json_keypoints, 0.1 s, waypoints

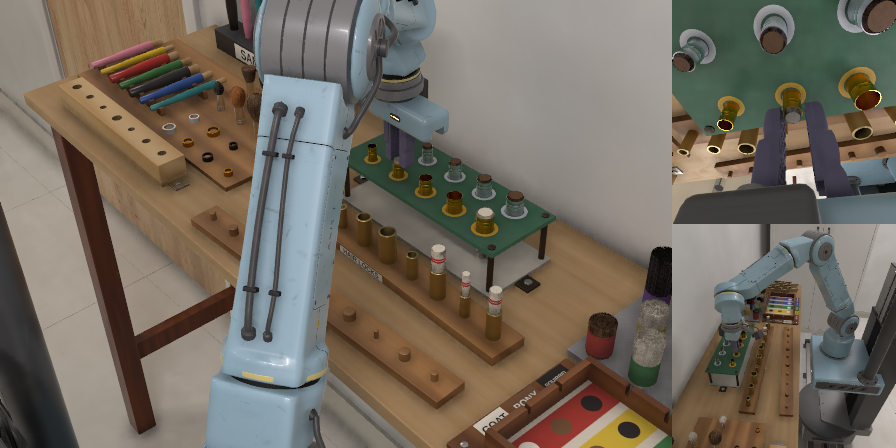R 490 299 107, 0 0 -100, -1 -100 0, 15. Base. Camera -193 -477 765, 48 64 -60, 78 -63 -5
{"arm": {"points": [490.1, 299.0, 226.9, 490.0, 316.2, 106.9, 489.8, 281.2, 107.0]}, "base": [0.0, 0.0, 0.000]}

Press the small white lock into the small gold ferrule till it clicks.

{"arm": {"points": [489.9, 298.7, 230.8, 489.9, 316.2, 110.8, 489.9, 281.2, 110.8]}, "base": [0.0, 0.1, 0.000]}
